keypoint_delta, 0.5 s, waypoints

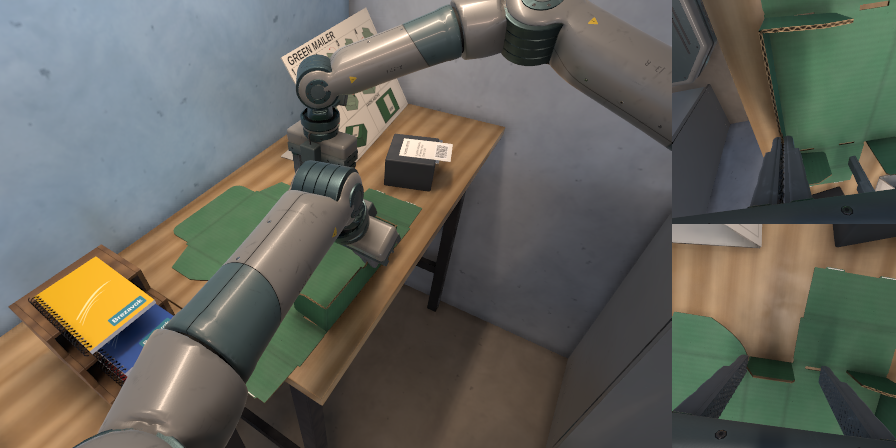R -40 528 643, 0 100 0, 83 0 -56, 96. L 45 513 472, 25 88 41, -82 -3 56, 2. Base. Camera 574, -2 67 74, 100 3 0

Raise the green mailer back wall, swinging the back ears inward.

R535464475507501496496500504 L501512500505502492498501498 B500500500
